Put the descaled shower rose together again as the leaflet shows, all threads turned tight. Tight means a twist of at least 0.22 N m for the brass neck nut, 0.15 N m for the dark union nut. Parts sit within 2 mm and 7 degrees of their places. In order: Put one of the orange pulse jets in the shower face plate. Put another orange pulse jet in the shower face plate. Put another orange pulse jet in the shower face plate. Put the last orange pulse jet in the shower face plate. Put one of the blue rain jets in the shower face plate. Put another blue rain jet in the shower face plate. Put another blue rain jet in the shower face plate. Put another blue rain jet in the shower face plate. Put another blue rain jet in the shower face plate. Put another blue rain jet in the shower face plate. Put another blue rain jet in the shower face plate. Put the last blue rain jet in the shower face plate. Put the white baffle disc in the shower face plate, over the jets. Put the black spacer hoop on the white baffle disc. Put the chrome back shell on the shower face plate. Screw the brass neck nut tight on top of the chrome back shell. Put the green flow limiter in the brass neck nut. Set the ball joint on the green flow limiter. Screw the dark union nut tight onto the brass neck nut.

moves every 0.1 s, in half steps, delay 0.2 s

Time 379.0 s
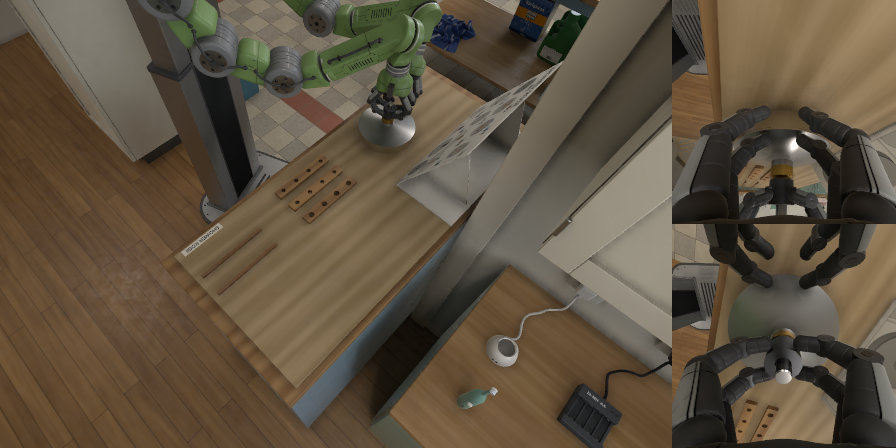C560 R536714468500600500595500468020t518481631i518518631m482517631r482482631e463676465 L546724490483590460592500460030t518523646i518477647m482477646r482523646e486687540

R498498500500390500500t500496500i500505500m500506500r500495500
R498498500500386500500
R498500500500384500500r500498499
R498498500500384500500
R498500500500384500500 Lr500500501
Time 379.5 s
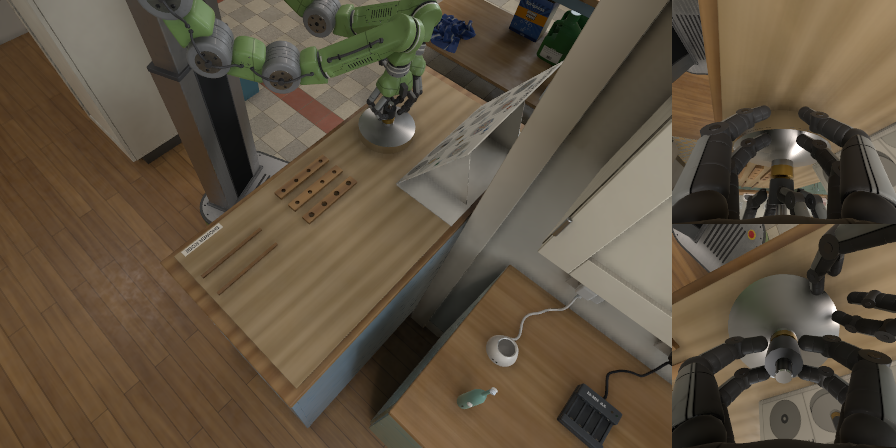C560 R536713468500600500585500552031t519476631i518523631m482523631r482476631e463673465 L546724490483590460592500460030t518523646i518477647m482477646r482523646e486687540

R498498500500384500500
R498498500500384500500 Lm500499502
R498498500500386500500
R498500500500386500500
R498500500500384500500
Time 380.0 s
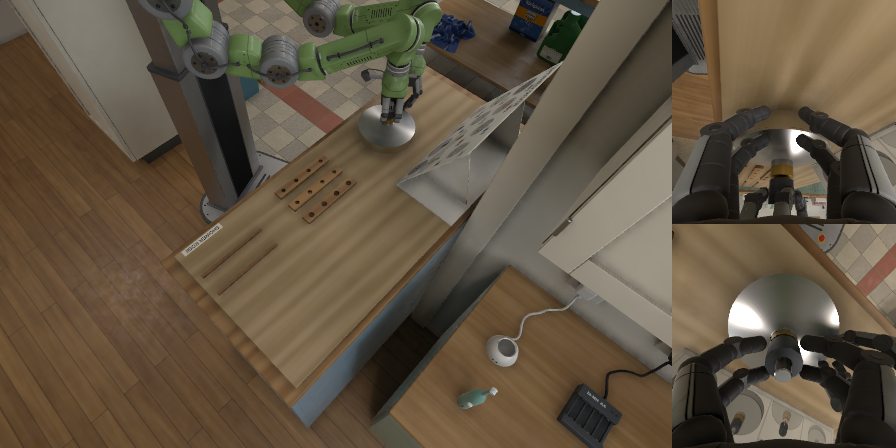C560 R536713468500600500496500600032t519476631i518524631m482524631r482476630e461669465 L546724490483590460592500460030t518523646i518477647m482477647r482523647e486687540

R498500498500384500500 Lm500498501r500499500
R498498498500384500500
R498498498500386500500
R498498500500386500500 Lm500498500r500499499
R498500500500384500500
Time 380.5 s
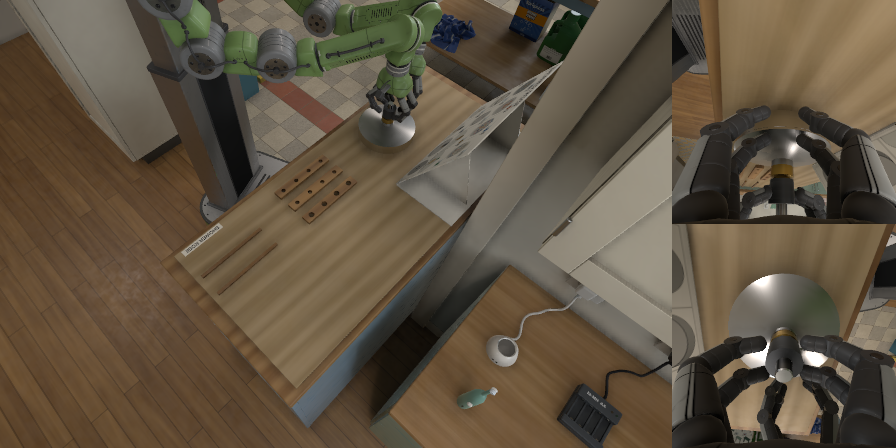C560 R536713468500600500411500546033t519476631i518524631m482524631r482476630e460664465 L546724490483590460592500460030t518523646i518477647m482477647r482523647e486687540

R498500500502384500500
R498498500500384500500
R498498500500384500500
R498498500500386500500e498474500 Le498504500
R498498500502386500500
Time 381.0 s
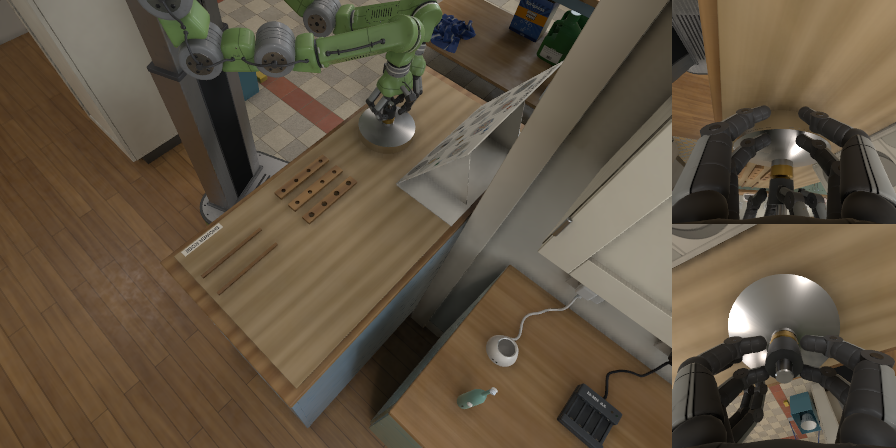C560 R536713468500600500416500446033t519476631i518524631m482524631r482476630e460660465 L546724490483590460592500460030t518523646i518477647m482477646r482523646e486687540

R498500500500390500500
R498500498500402500500e500504500
R498498498500430498500 Lm500499502r500500501
R498500500500466500500e500508498 Le498494500
R498498500
